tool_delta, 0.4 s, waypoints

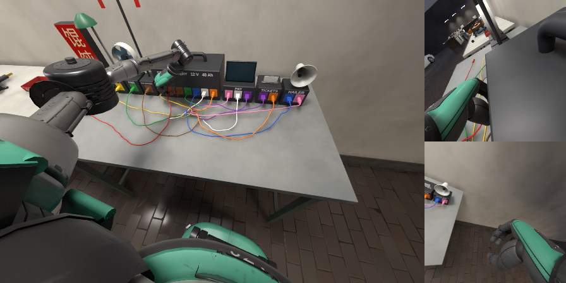R 480 37 94, -1 100 1, 60 0 80, 24, tips 15 27 124, 24 66 125, 6 66 125, -10 40 66, -21 39 59. L -231 400 599, -4 99 12, 100 5 -3, 6, tips 15 -35 125, 24 -57 125, 6 -56 126, -10 -43 56, -22 -42 51. Base. Head 21 46. Camera 452, -4 80 60, 100 5 0

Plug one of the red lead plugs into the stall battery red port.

R500500500500500500501t500500500i500500500m500501500r500500500l500500500 L506502499500500500494t502480492i499508497m500509496r500500500l501501501 B500500500 E500500
